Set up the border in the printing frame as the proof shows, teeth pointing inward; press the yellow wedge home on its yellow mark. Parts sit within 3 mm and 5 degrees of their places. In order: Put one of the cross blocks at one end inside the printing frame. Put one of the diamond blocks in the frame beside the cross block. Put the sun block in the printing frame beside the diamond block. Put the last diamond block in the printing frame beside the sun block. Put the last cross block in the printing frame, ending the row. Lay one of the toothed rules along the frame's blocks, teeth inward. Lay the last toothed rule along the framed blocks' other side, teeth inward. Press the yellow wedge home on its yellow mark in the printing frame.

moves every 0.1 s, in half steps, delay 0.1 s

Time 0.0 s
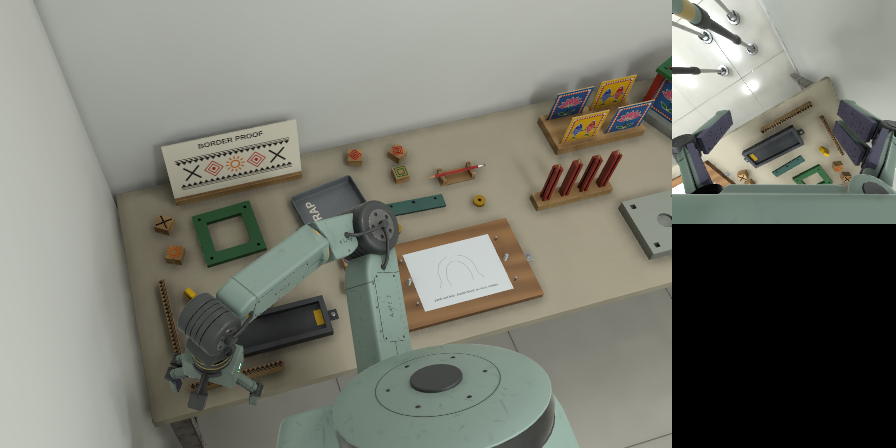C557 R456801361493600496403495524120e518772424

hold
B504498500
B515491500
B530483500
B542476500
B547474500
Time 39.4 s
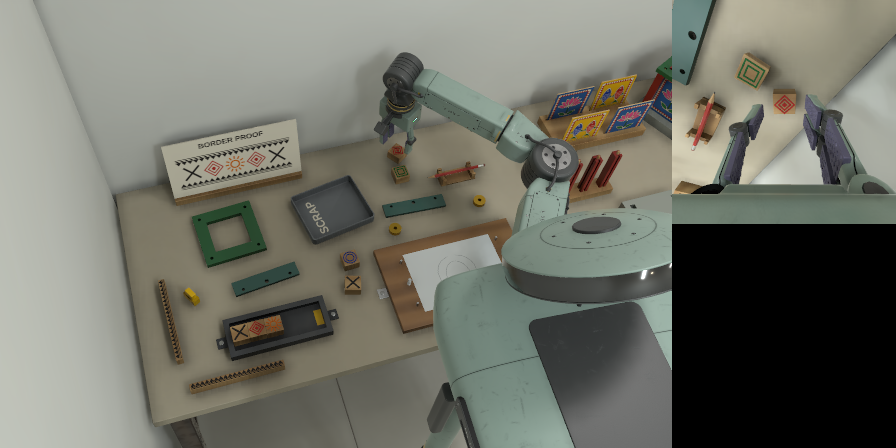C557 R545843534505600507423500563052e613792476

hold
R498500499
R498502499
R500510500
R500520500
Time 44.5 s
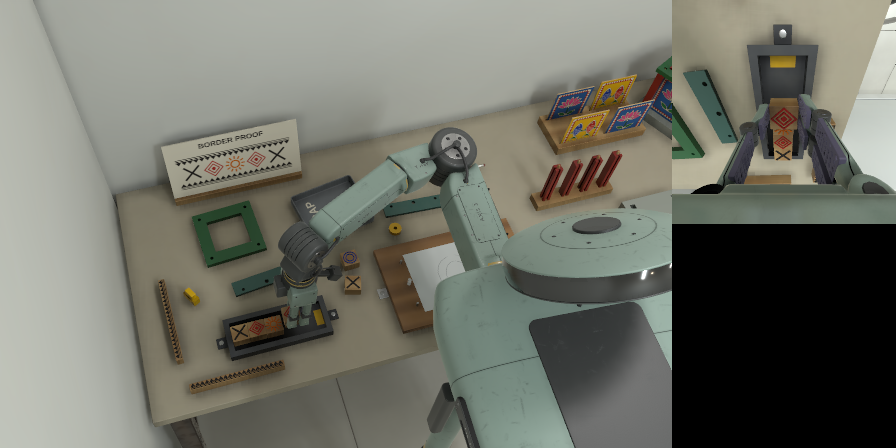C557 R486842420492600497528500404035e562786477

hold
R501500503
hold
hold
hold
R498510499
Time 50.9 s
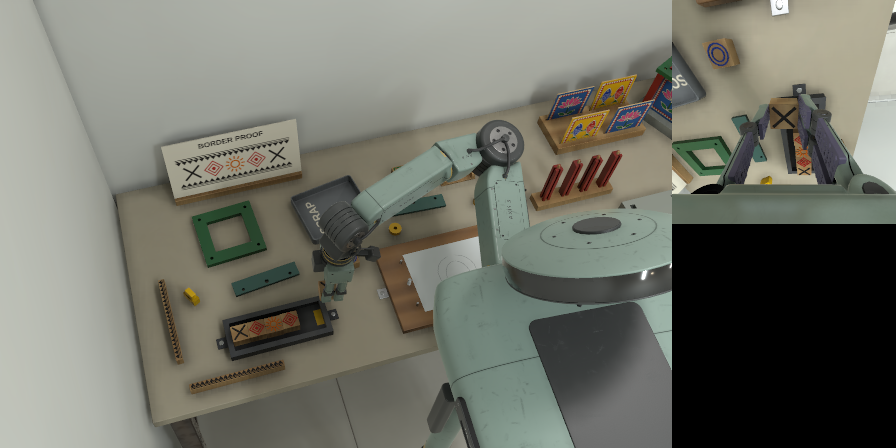C557 R503837430493600503518504402035e584782479

R454524460495486490500
R476528477496492492500
R492520493
hold
R500500500
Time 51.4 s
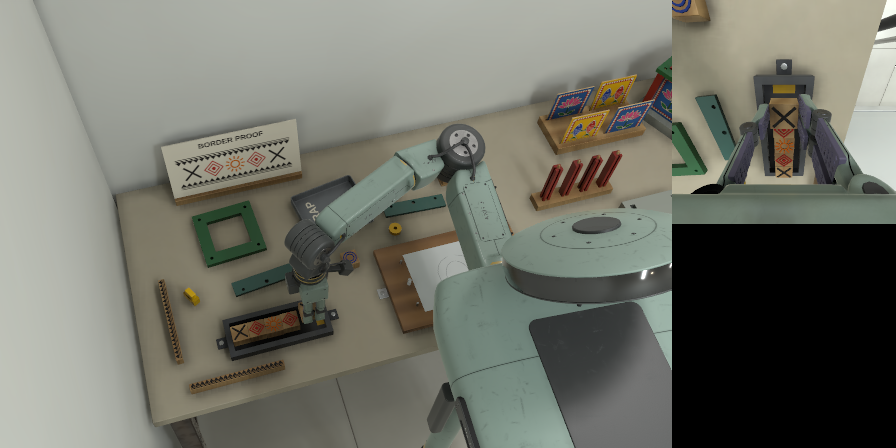C557 R494842422500600500528500404035e566783478

hold
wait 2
R500510500500498500500
R500520500
R498526499
R498526499
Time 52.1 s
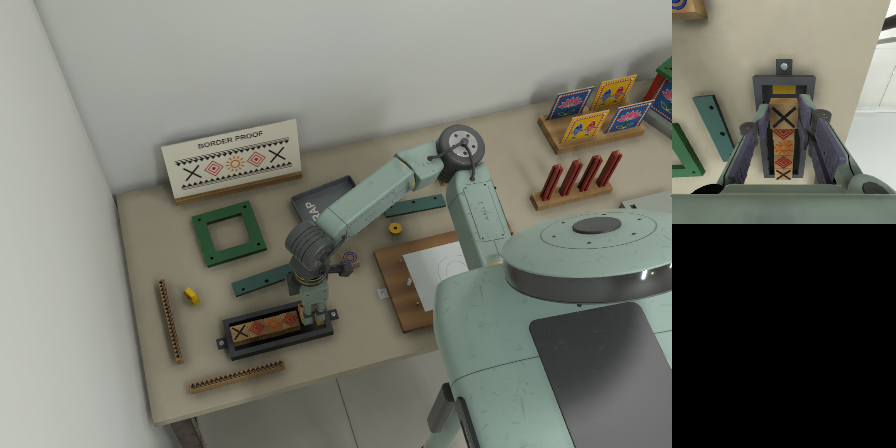C557 R494844422500600500529500404035e566785478

R500524500
R500518500
R498512499
R494508498
R492502497
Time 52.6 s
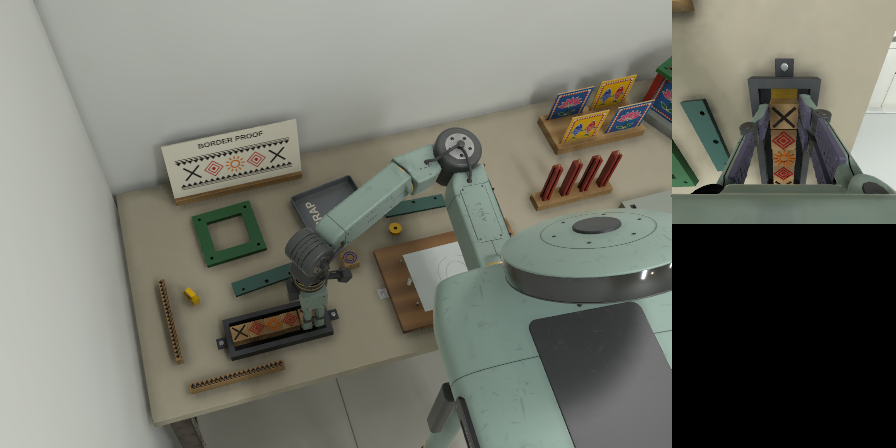C557 R494850422500600500529500404035e565787478

R494500498
R496500499
hold
hold
R498500499499500502513
R500500500
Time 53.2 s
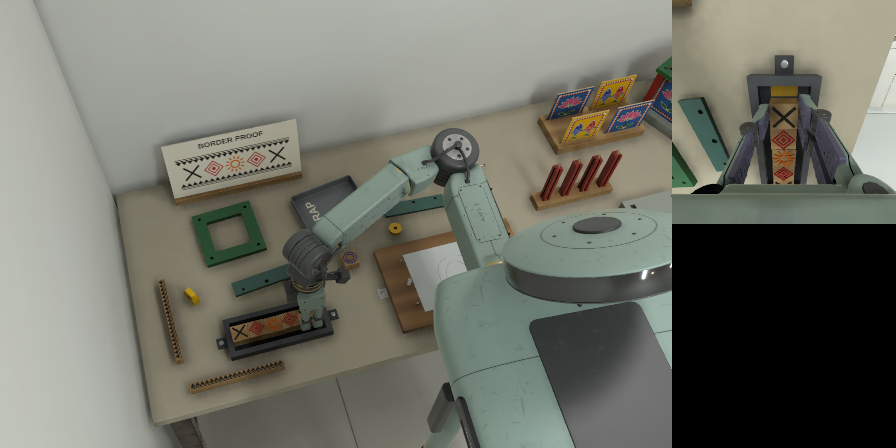C557 R493850422501600500529500404035e564787478

R500500500500500500500
hold
hold
hold
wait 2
R500484500
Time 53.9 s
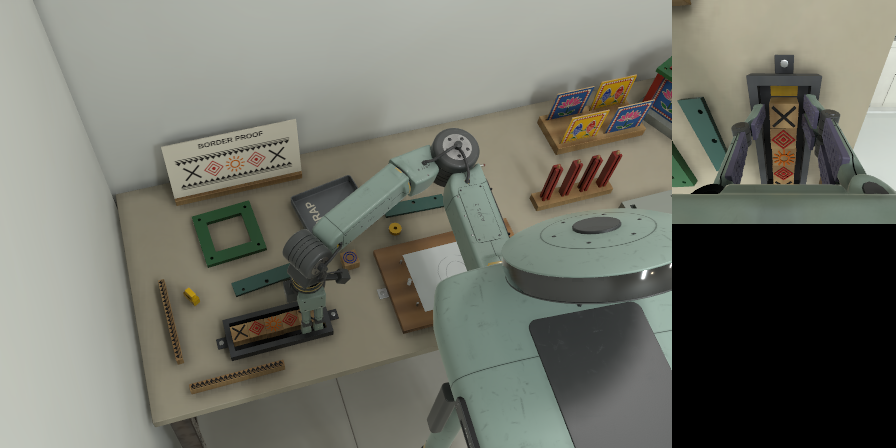C557 R493850422500600500529500404048e564787478

R499466497500500500494
R491456482503500505500
R481458462503500509485
R467470434503500511500
R457484414499500508500
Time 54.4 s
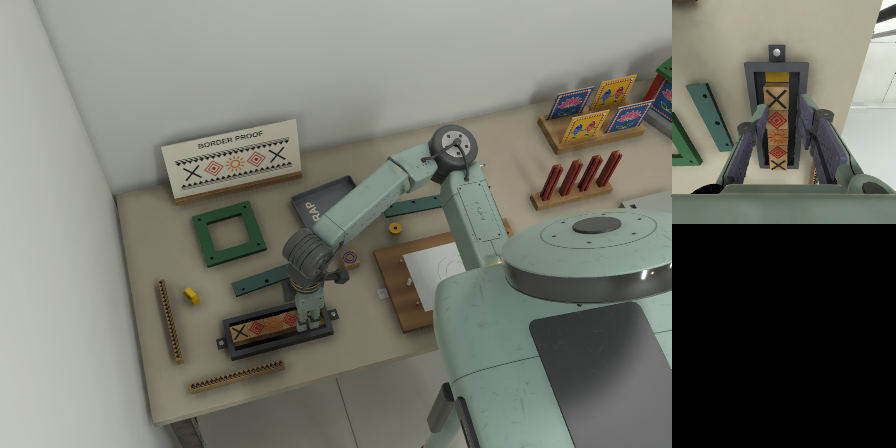C557 R491842418497600501528502404039e562783477

R455500407498500499500
R459510415498500493500
R471518435497500491500
R482522465499500491500
R492516485
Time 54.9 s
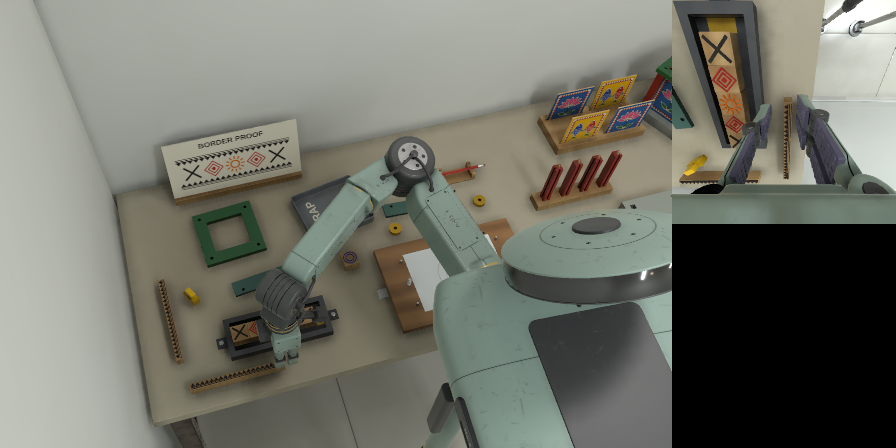C557 R481842397498600501528501404032e540781467

hold
hold
hold
R500510500
R500522500
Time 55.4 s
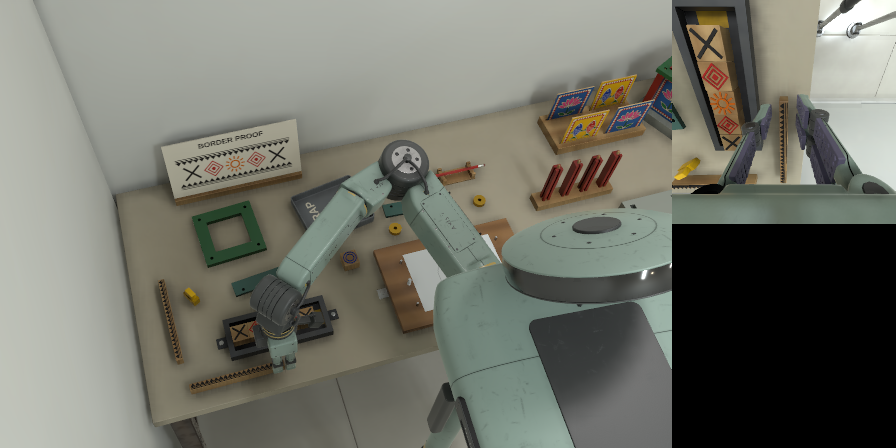C557 R480844395500600500528500404032e537782465

R499530502
R497532501
R497528501
R498520499498500499468
R500510500
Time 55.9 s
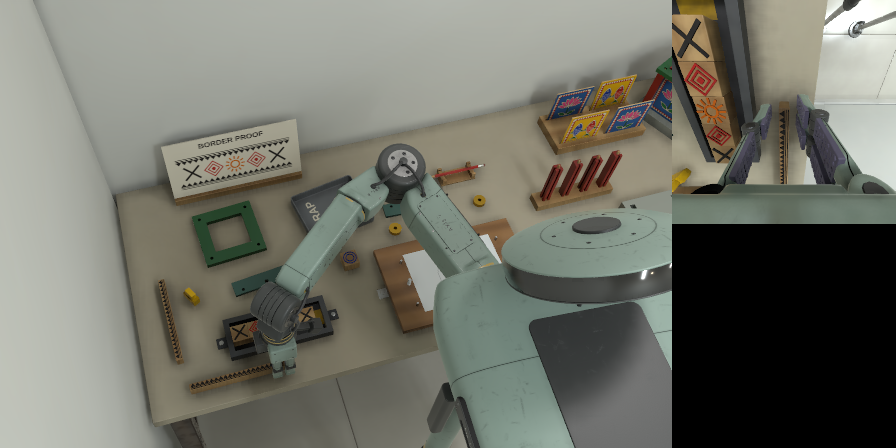C557 R480851396500600500529500404032e536785466

R500504500
hold
R500500500
hold
hold
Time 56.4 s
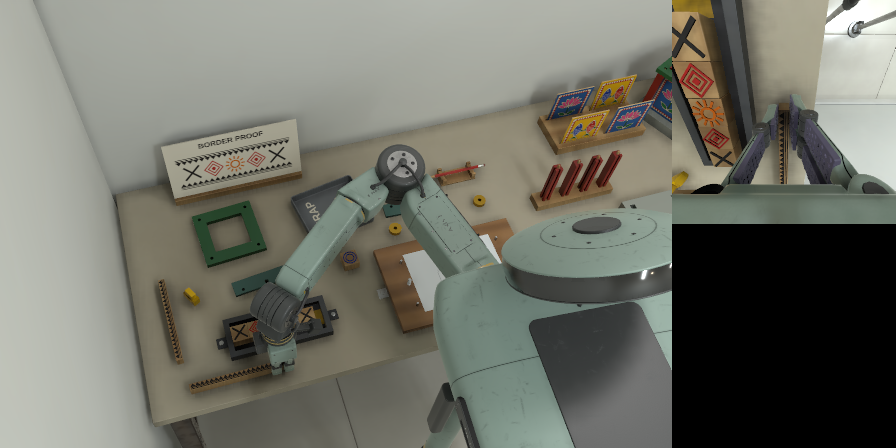C557 R480852396500600500528499404013e536786466

R500484500
R500466500
R499450502
R503444503
R516446516
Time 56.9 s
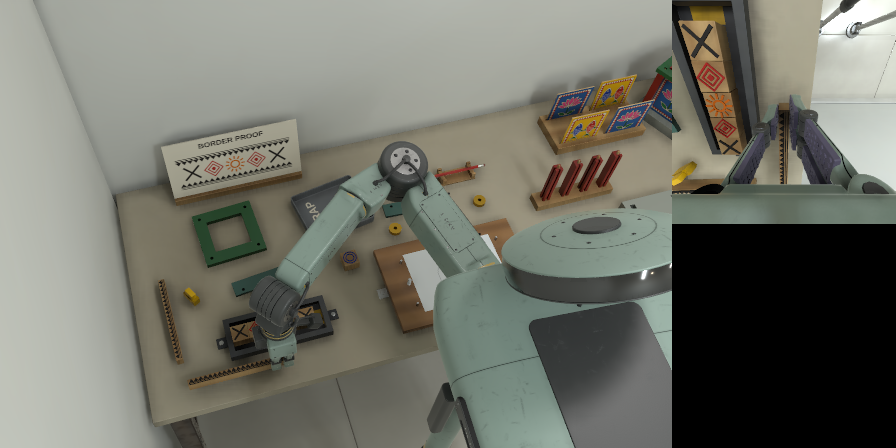C557 R480847396500600500528499404013e537783466

R532458530
R554474552
R570488568
R575502571500500500500
R570510568
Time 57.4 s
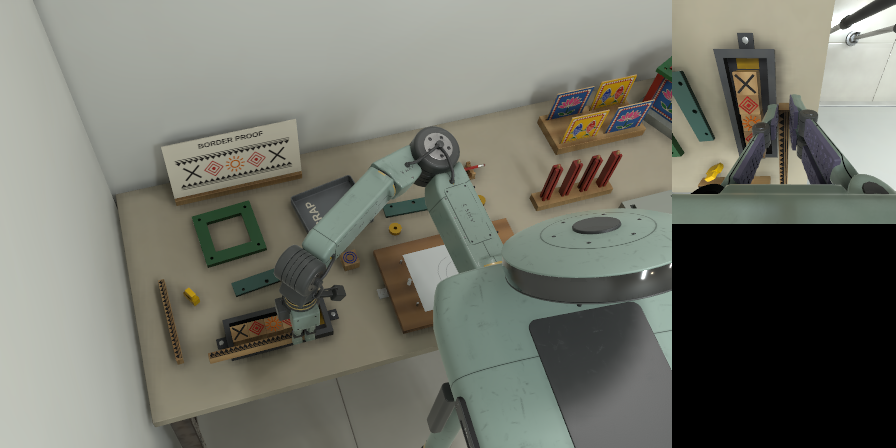C557 R490837406500600499528500404013e552780472

R553518551
R532522530
R513516513
hold
hold
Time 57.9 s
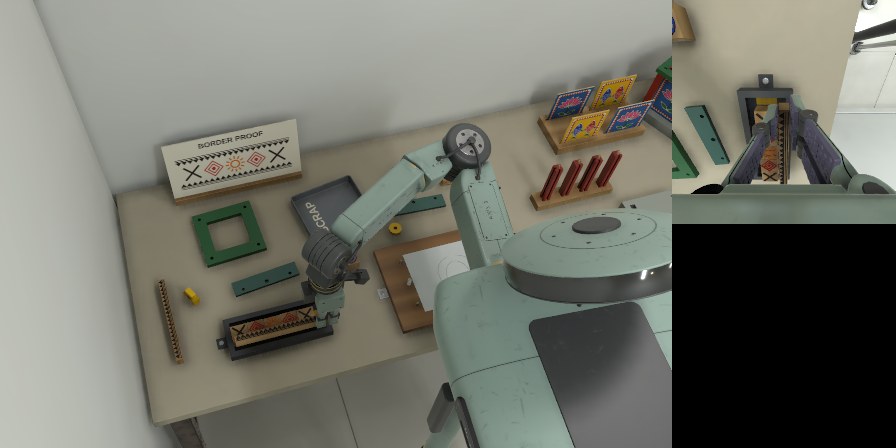C557 R502841417500600500529500404013e568784478

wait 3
R501500498
hold
hold
R498500499
hold
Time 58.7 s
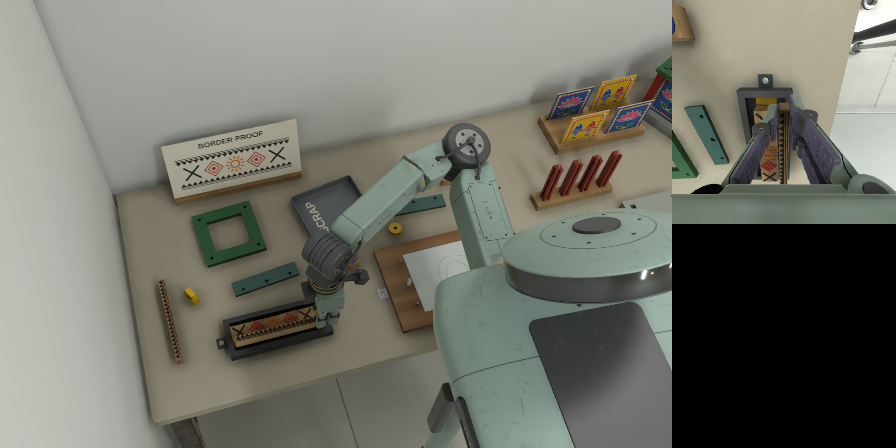C557 R502841417500600500529500404013e568783478

hold
R499506502
R499514502501500498500
R500520500501500496500
R498520499
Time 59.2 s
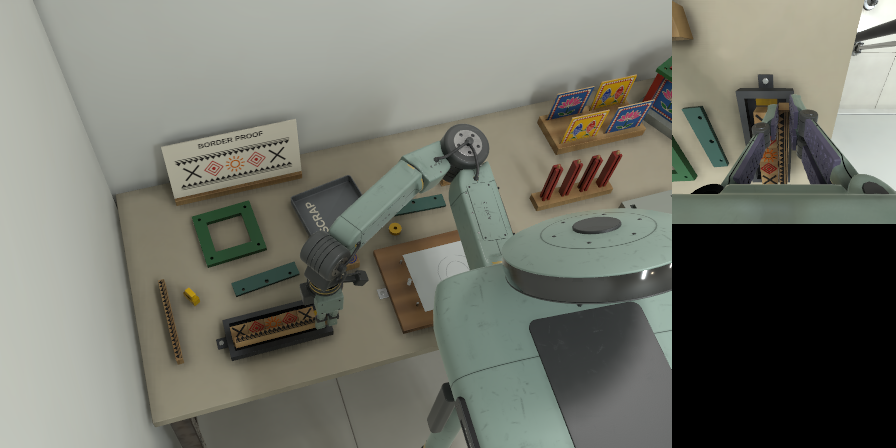C557 R502843417501600500529500404013e568784478

R499514504501500498500
R497508508
R497502508
R498500506
R499500504
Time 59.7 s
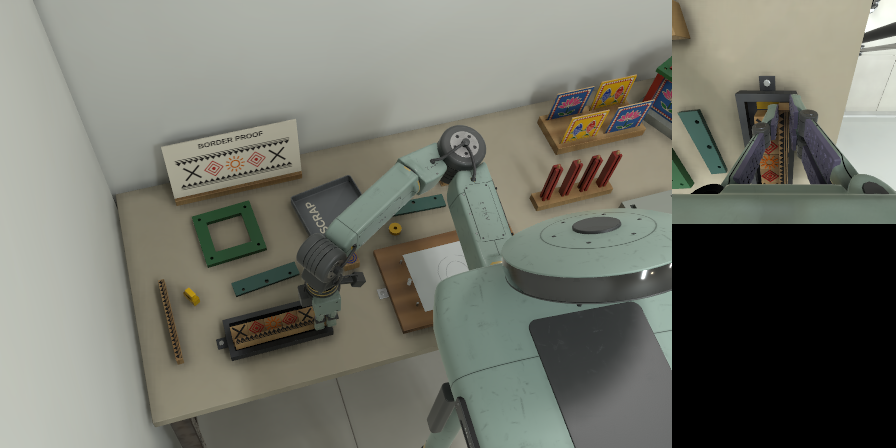C557 R501846418503600500529500404013e566785478

R497502501501500498500
R498506499502500494500
R498508499503500492500
R496506499
R494502498
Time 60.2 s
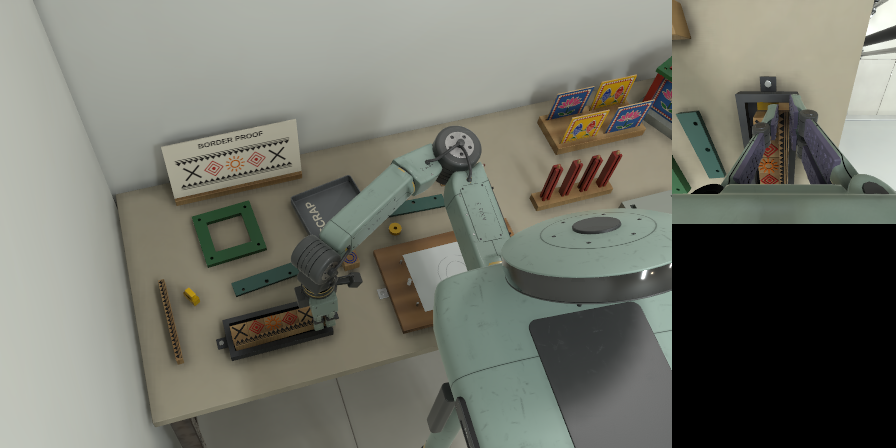C557 R501847418506600501529500404013e564785478

R494500498
R496500499
R496504499499500504500
R496508499498500506500
R498512499497500508500
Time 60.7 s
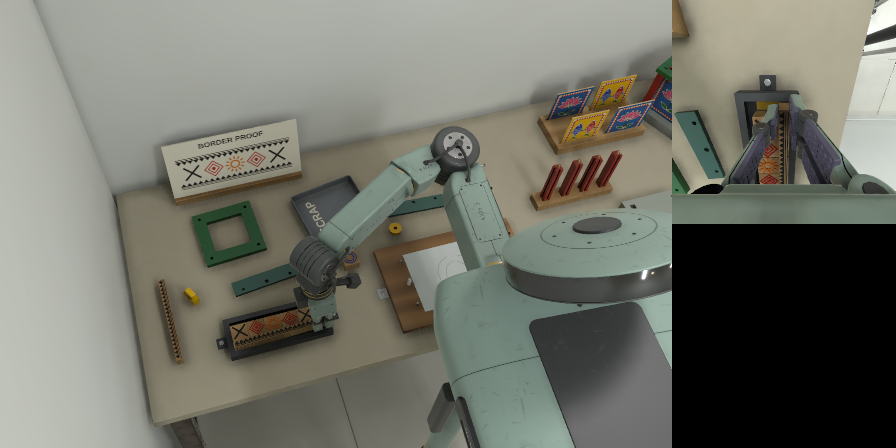C557 R500848418506600501529500404013e563785478

R498514499497500508500
R498512499498500506500
R498510499499500504500
R498506499
hold
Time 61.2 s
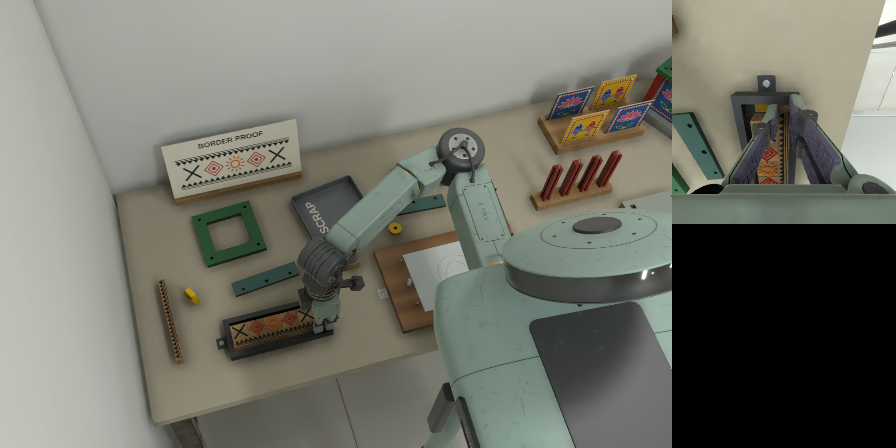C557 R500850418501600500529500404013e567788479

hold
R498500499500500500510
R498498499500500500509
hold
hold
hold
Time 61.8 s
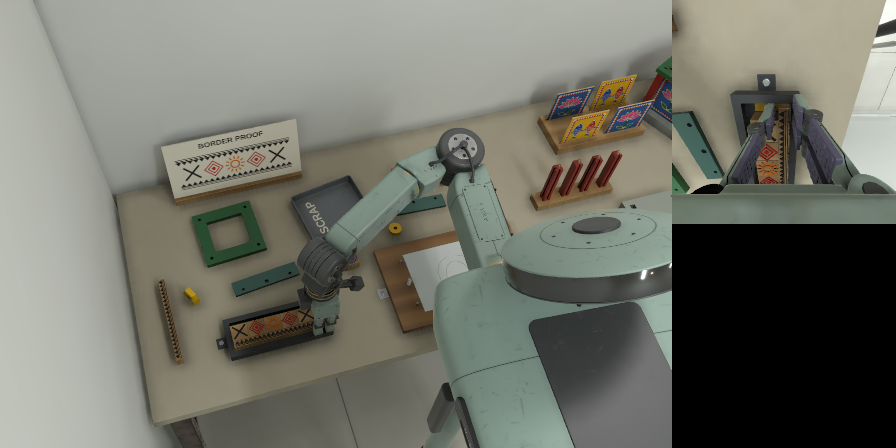C557 R500850418501600500529500404022e567788479

hold
hold
R500484500
R500466500499504502500
R494456498501518504500
R486458497502536507500
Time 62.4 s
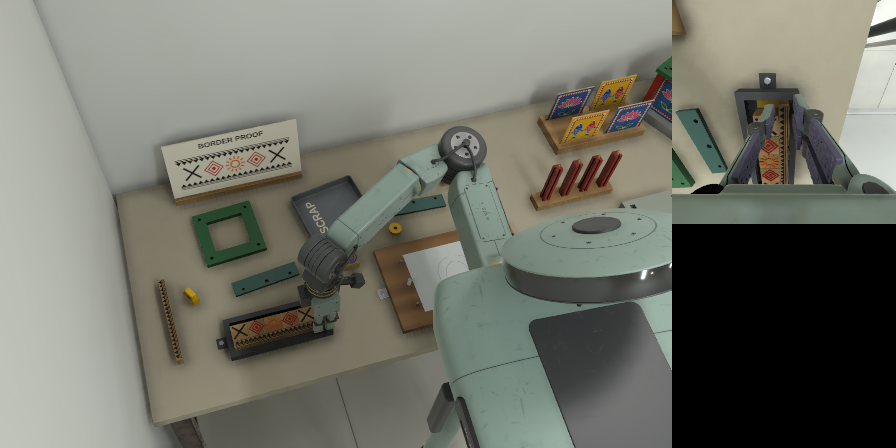C557 R500846418500600500526500404022e567786479

R473468493503552511500
R461476489501564515500
R456484487498566518500
R455492489496566520504
R457496490493568521500
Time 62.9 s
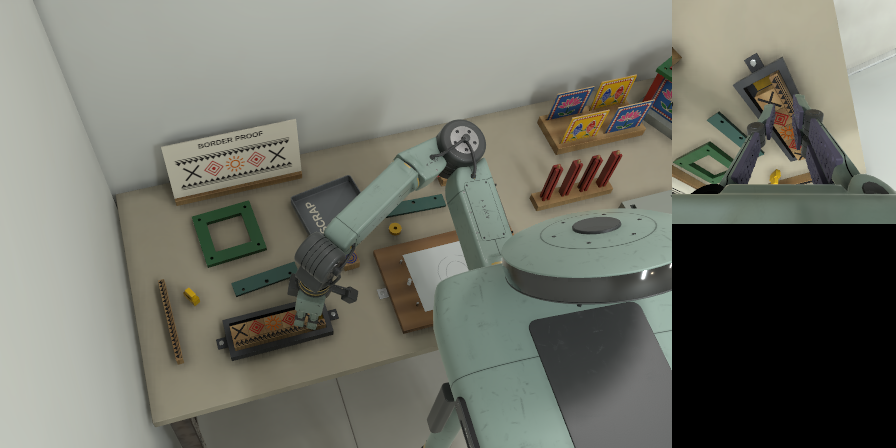C557 R492839416488599503476500403022e564778476

R460498489491566520500
R460498489489566522500
R461500491487564521500
R461500489483566520500
R461500489481566519500
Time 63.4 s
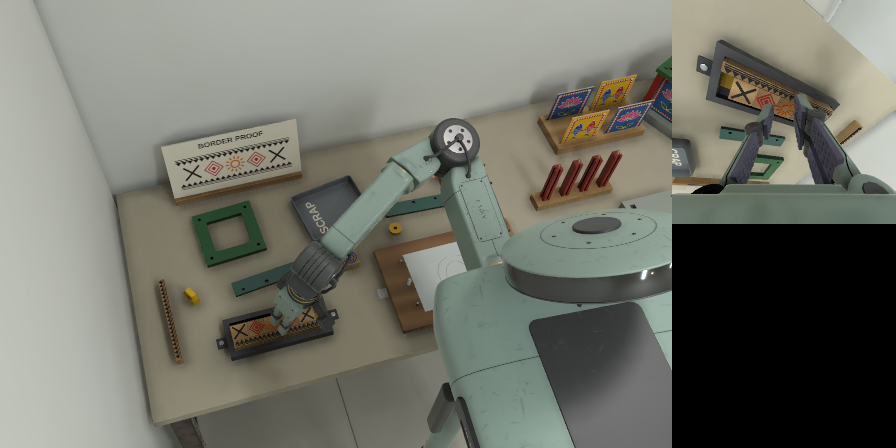C557 R481839413473596506427484433026e561775474

R461498489480566516500e482508498
R463500490478564514506
R463500490477564511500
R463500490476564509500
R465500491475564506500
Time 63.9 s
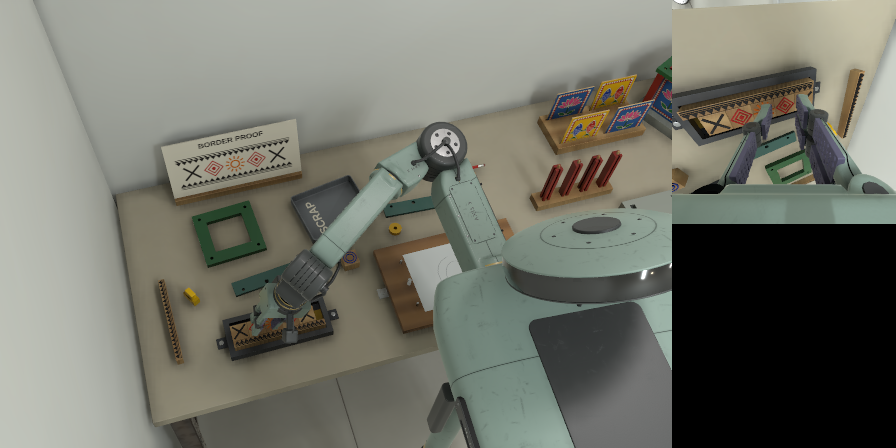C557 R471838410465593506407466489032e555776473

R465500491475564506500
R465500491475564506500
R465500491473564506500
R463500490473566506500
R463500490473564506500
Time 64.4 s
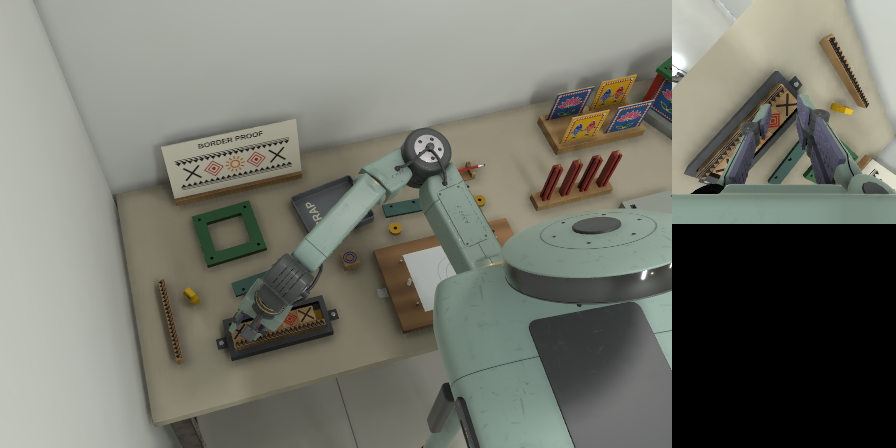C557 R462838408464593505420466549032e547778470

R465500491473564506500
R465498491473566506500
R465498491473564504500
R464500488472564501500
R463500490473564497500e464516482
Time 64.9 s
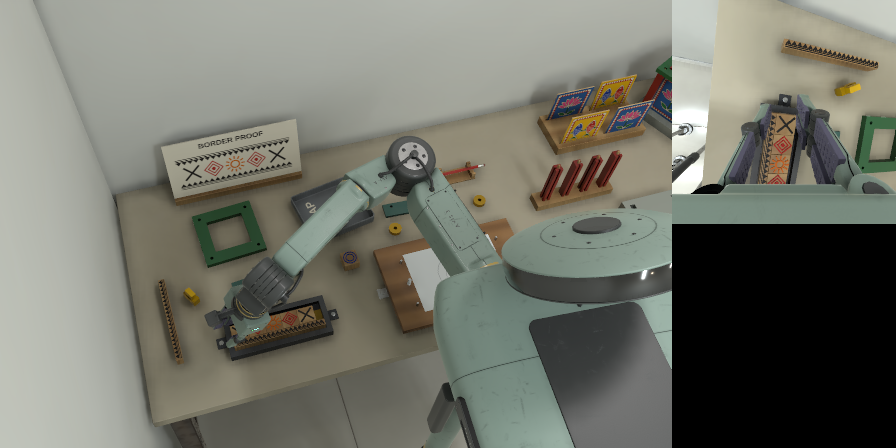C557 R452838405463593504463481591032e540780467

R463500490474564496500
R463500490475564492500
R464500488476564490500
R464500488479564487500
R463500490482564485500
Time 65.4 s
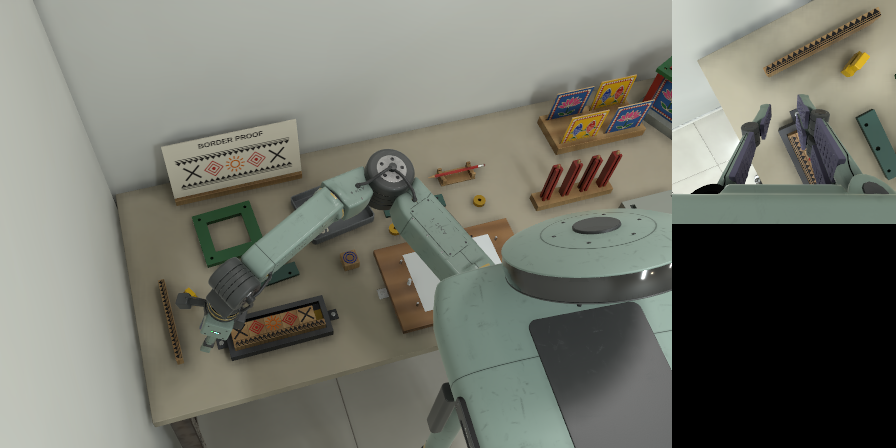C557 R443838402472596502519504598032e530783461

R463502490484564484500
R463504490485564482500
R460506487487566483500
R460508489491566482500
R460514487494564481500
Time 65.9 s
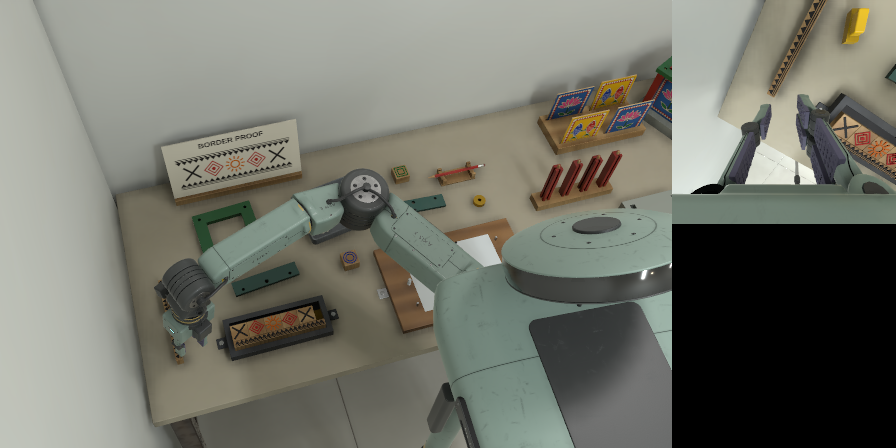C557 R433839400488599500572508569032e518784449

R465520491495558484500
R475522494497548489500
R486520497500536494500
R496512499501518498500
hold
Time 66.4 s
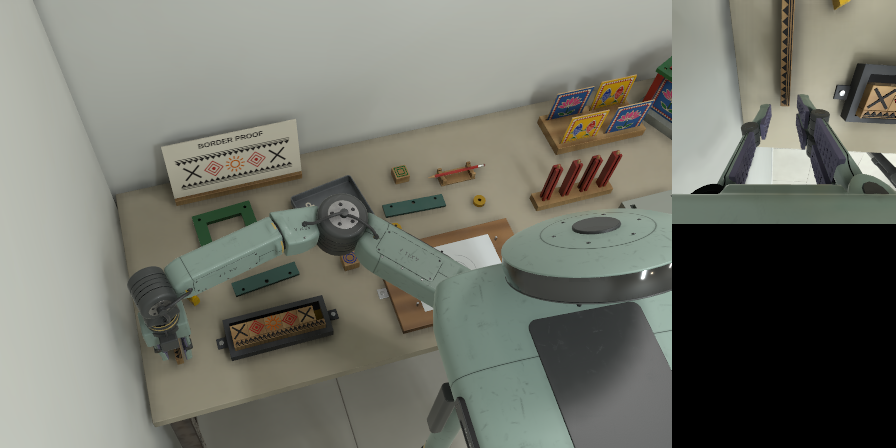C557 R426844398500600500595500532032e508787437

R500500500500500500500
hold
hold
R500510500
R499522502
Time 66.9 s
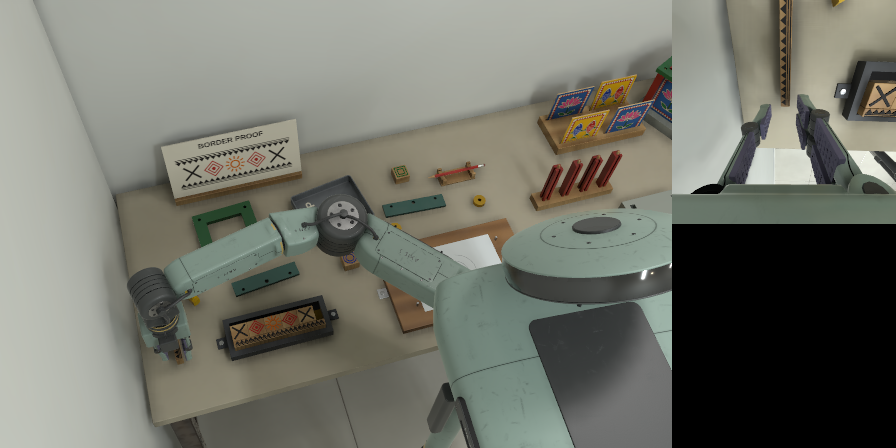C557 R426844398500600500595500532032e508787437

R501532503
R502532501
R500526500
R500518500500500500468
R500510500
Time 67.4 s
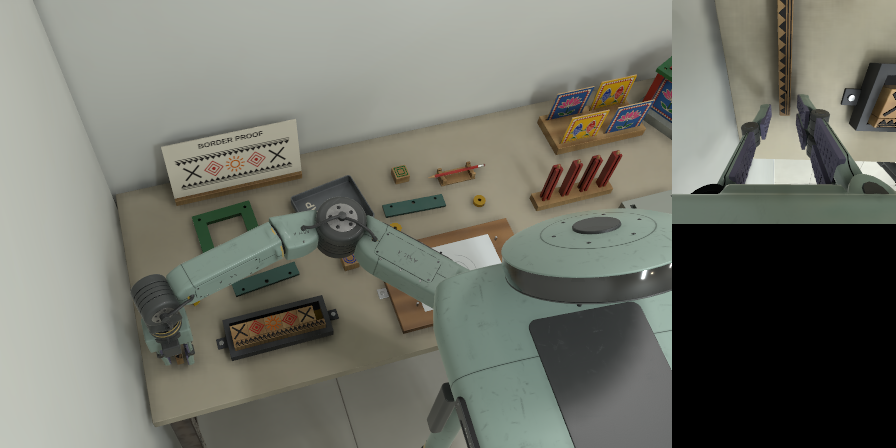C557 R426851398500600500595500532032e508790437

R500506500
hold
hold
hold
hold
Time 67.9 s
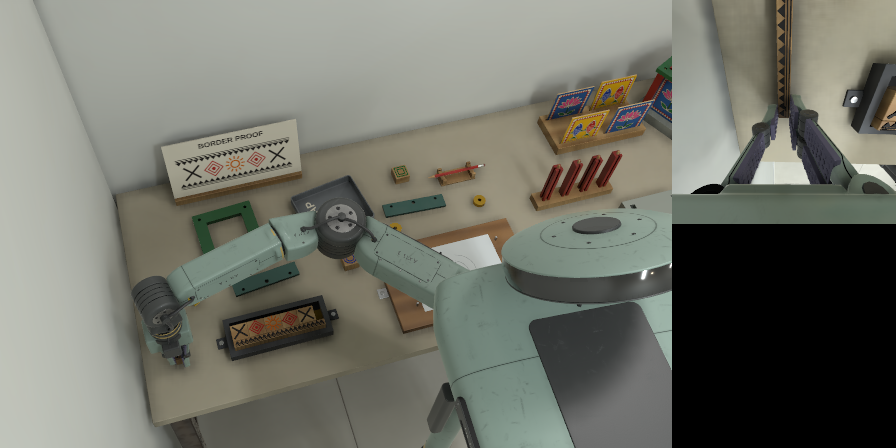C557 R426852398500600500595500532014e508791437

hold
R500484500
R500466500
R500448500
R502442501500498500500
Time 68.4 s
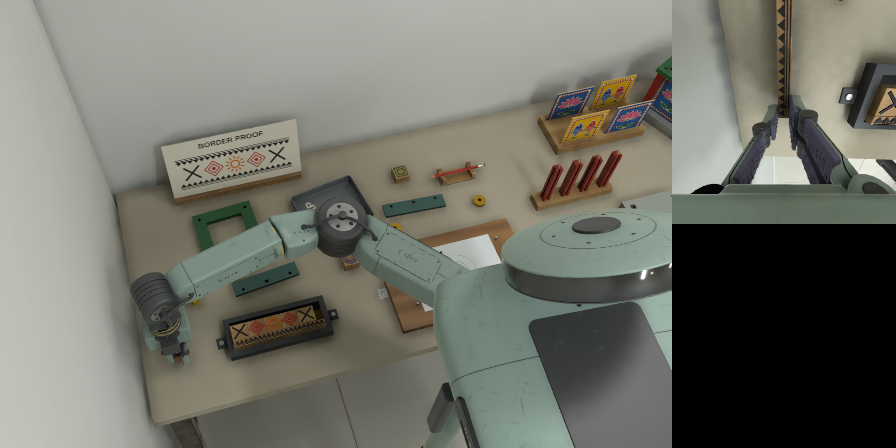C557 R426848398500600500595500532013e508789437

R513442504500490500500
R527446513500482500500
R547460522500472500500
R563476532501464498500e547492560
R571492534501462498500
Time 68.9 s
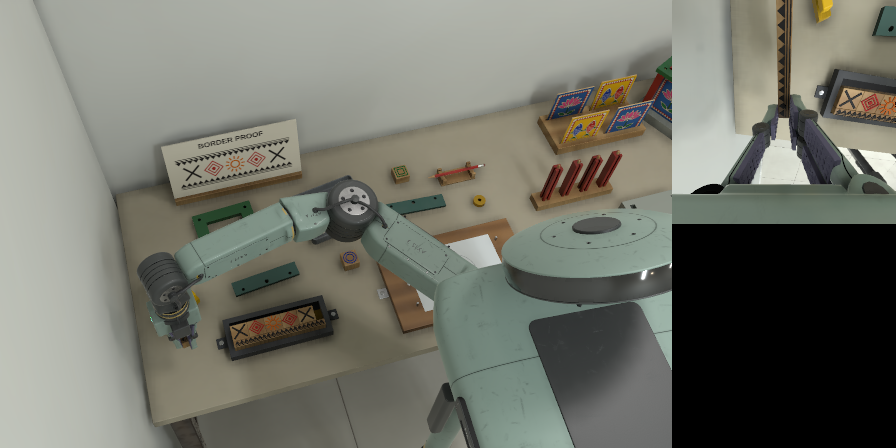C557 R432836400500600500590501543013e512782442

R567498533501462498500
R566500530501460498500
R564500530500460500500
R560500528500462500500
R558500528501460498500
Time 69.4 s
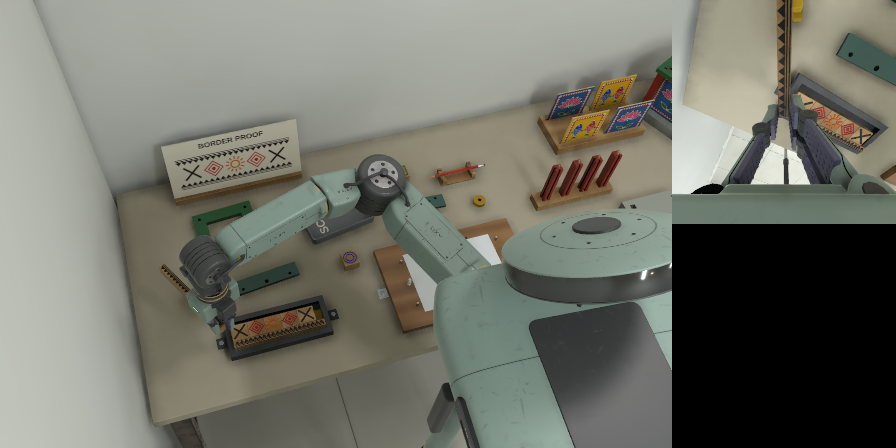C557 R451835409499600500568500574013e525782457

R558502528501460498500
R558500528501460498500
R558500528499462497500
R556500527499462497500
R558500528500462500500e552516532
